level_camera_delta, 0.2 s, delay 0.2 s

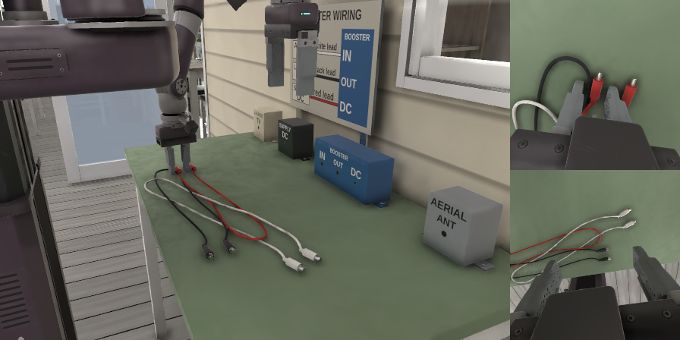R 56 101 681, 0 100 0, 39 0 -92, 94. L -214 373 1019, 0 100 0, 88 0 47, 30. Base. Camera 1145, -1 35 94, 100 2 0

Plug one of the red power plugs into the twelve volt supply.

R500500500500500500500 L499497502500500500500 B500500500
